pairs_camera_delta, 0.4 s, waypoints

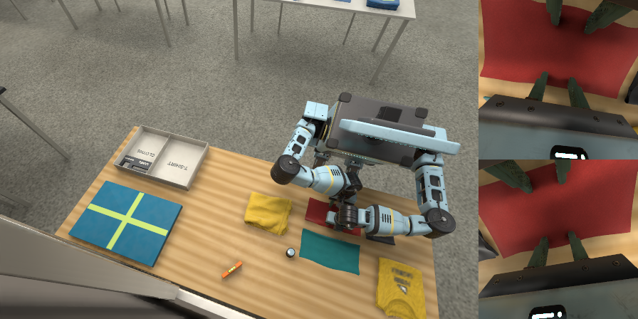R 478 231 1172, -1 64 77, -94 -26 20, 39. L 447 309 1124, 7 42 91, 95 26 -19, 40. Base. Camera 1136, -2 -54 -84

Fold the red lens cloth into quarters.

R: position x=+0 y=+1 z=+2 rotation rx=+0.0 ry=-0.1 rz=+0.0 grip=-10 | L: position x=+0 y=+1 z=+2 rotation rx=-0.1 ry=-0.1 rz=+0.1 grip=-10 | base forward=+0 left=+0 turn_left=+0.0
